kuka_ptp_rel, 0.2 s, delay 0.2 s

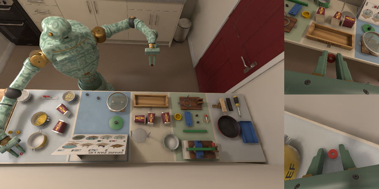R joints 31 64 -8 46 -93 59 -74, 528 -691 15, 76 8 -65, 10 -100 0, 34. L joints 85 92 -63 97 -85 69 -47, 512 475 257, 66 -38 -65, -50 -87 0, 20. Torso joints 297. Base. Camera 1009 -11 1139, -32 27 -91, 55 83 5

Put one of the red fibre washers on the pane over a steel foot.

R: GRIP(15.8)
L: GRIP(15.8)
